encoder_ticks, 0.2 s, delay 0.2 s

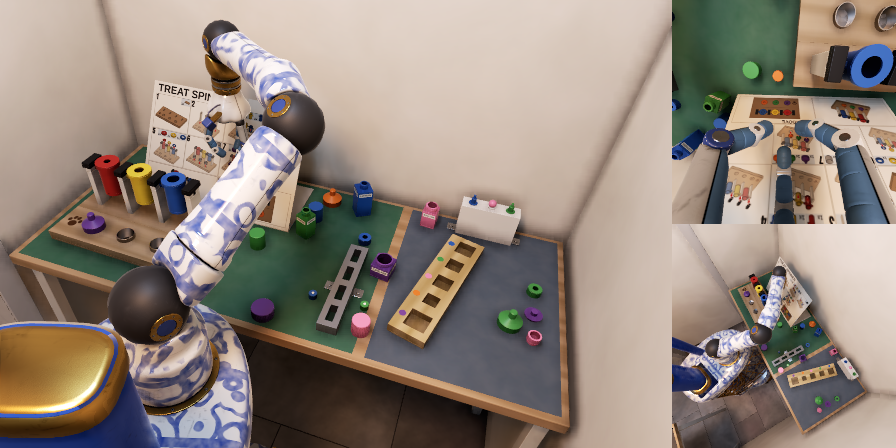R joints -130 -57 -94 86 -56 89 -10, 557 -33 216, 0 1 -100, 72 70 1, 30, tips 0 -23 147, 20 11 146, -20 12 147. Torso joints 532. Base. Camera -399 -243 838, 75 -3 -66, 0 -100 5
565,1399,977,3022,1405,3055,1935,30,0,-23,147,20,11,146,-20,12,147,532,0,0,2048

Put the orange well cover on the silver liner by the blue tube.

566,1400,978,3023,1405,3055,1935,29,0,-23,147,20,11,146,-20,11,147,532,15,1,1910
